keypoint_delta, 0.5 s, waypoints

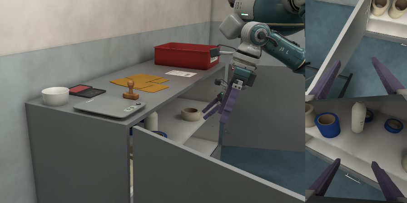R 263 525 1413, -69 72 6, 9 0 100, 80. L 197 296 797, -29 96 -2, 16 8 98, 80. Camera 659, 0 31 95, 100 -1 0

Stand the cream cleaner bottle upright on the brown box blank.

R500559500 L500559500
